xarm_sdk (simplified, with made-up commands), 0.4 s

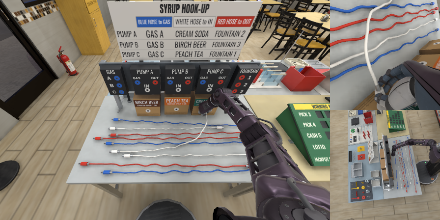R 588 -338 64, 38 -39 -84, 0 91 -42, 9, tips 15 30 103, 24 50 106, 7 52 106, -9 36 47, -18 35 43. Base. Head -9 49. Camera 123 -13 660, 66 -10 -75, -15 -99 0
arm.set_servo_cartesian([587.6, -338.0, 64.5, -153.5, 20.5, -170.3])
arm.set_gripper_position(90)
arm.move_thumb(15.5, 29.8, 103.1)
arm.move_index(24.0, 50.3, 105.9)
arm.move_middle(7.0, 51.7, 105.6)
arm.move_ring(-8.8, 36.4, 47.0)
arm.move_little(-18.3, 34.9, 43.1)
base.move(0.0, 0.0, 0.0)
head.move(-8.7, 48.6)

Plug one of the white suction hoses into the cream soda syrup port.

arm.set_servo_cartesian([600.0, -341.9, 65.9, -153.5, 20.0, -168.1])
arm.set_gripper_position(0)
arm.move_thumb(16.3, 56.4, 90.2)
arm.move_index(16.9, 32.0, 98.8)
arm.move_middle(4.0, 36.0, 97.8)
arm.move_ring(-8.9, 36.6, 46.8)
arm.move_little(-17.7, 34.0, 43.8)
base.move(0.2, 0.1, 0.0)
head.move(-8.7, 48.5)
